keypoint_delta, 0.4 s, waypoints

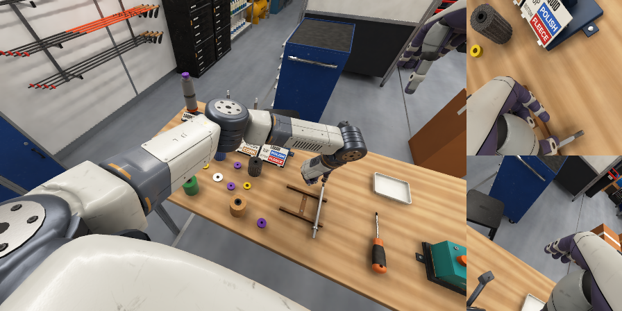R 361 191 373, 0 100 0, 43 0 90, 96, tips 15 -12 123, 21 106 124, 4 106 125, -13 107 122, -28 104 102. L 303 570 354, 45 89 -11, 81 -46 -37, 10, tips 15 -29 124, 15 -65 126, 7 -43 74, -10 -40 66, -21 -39 60. Base. Head 25 51. Camera 646, 0 78 63, 100 0 0

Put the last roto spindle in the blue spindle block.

R499500500 L529553490504497493498502498t500500500i500500500m500500500r500500500l500500500
